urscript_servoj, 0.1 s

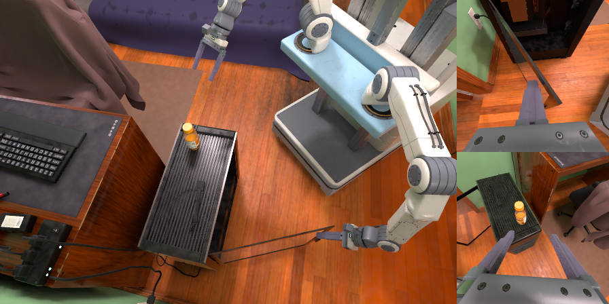R joints 26 13 129 84 26 64, 720 -284 805, 65 17 -74, 25 -97 0, 79. L joints 54 75 91 68 49 18, 653 412 488, 49 -50 -71, -72 -70 0, 0. Torso joints 485. Camera 985 406 1568, -19 -41 -89, -84 53 -6
servoj([0.4600, 0.2320, 2.2600, 1.4720, 0.4546, 1.1149]) # right
rq_move(2) # right
servoj([0.9440, 1.3119, 1.5871, 1.1815, 0.8502, 0.3137]) # left
rq_move(255) # left
set_torso([0.485])

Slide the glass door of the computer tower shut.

servoj([0.8893, 1.2706, 1.8187, 1.3658, 0.7988, 0.0731]) # left
rq_move(254) # left
